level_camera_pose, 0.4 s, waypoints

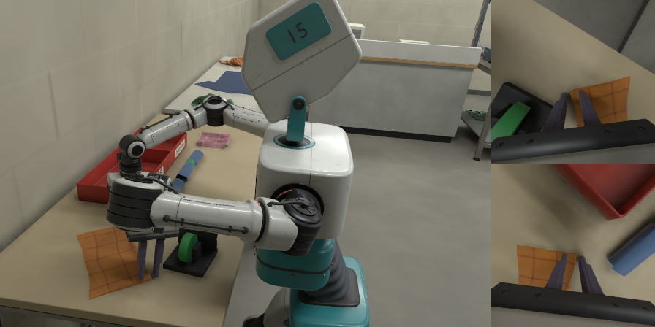R -345 750 1141, -11 99 -6, 89 13 43, 28. L -225 750 897, -11 99 -6, -89 -13 -44, 28. Base. Camera 770, 2 42 91, 100 -5 0
R414687535489599494589513543028 L444687474489599494411487456028 B500500500

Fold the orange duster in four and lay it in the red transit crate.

R415679535491600496590510542028 L444679474492600496409491459028
